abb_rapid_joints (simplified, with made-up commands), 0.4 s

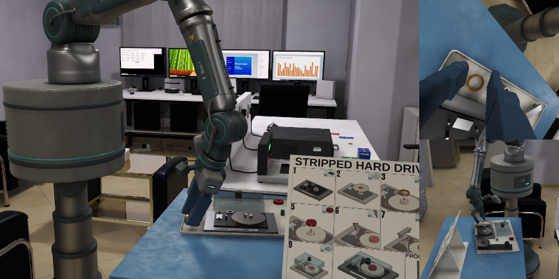R joints 58 71 88 -2 46 -52, 276 -401 35, -25 34 -91, 11 94 32, 31. Torso joints 345. Base. Camera -5 -1391 450, 31 92 -22, 95 -32 1
MoveAbsJ [57.6,70.6,87.7,-2.4,46.5,-51.8], v10, fine, tool0;
g_MoveTo 31.4;
Set_torso [345.2];
Set_base [0.0,0.0,0.0];

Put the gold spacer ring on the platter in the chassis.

MoveAbsJ [55.2,67.2,96.1,-9.9,33.8,-40.7], v100, fine, tool0;
Set_base [0.0,0.1,0.0];
